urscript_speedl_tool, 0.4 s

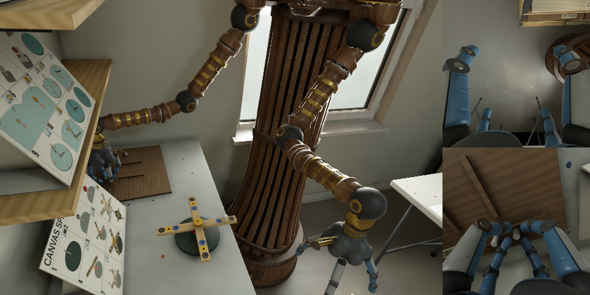R -484 820 936, 0 100 0, -75 0 -66, 34, tips 0 -27 179, 26 0 179, 0 26 179, -27 0 179. L 402 731 468, 0 100 0, -86 0 52, 195, tips 0 110 179, 110 0 179, 0 -110 179, -110 0 179. Base. Camera 869, 4 55 84, 100 -7 0

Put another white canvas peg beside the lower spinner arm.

speedl(in_tool([0.000, 0.001, -0.001, 0.00, 0.00, -0.02]), a=5) # right
rq_move(224) # right
set_thumb([0.000, 0.013, 0.000]) # right
set_index([-0.013, 0.000, 0.000]) # right
set_middle([0.000, -0.014, 0.000]) # right
set_ring([0.017, 0.000, 0.002]) # right
speedl(in_tool([0.000, 0.000, 0.000, 0.00, 0.00, 0.00]), a=5) # left
rq_move(0) # left
set_thumb([0.000, 0.000, 0.000]) # left
set_index([0.000, 0.000, 0.000]) # left
set_middle([0.000, 0.000, 0.000]) # left
set_ring([0.000, 0.000, 0.000]) # left
set_base([0.000, 0.000, 0.000])
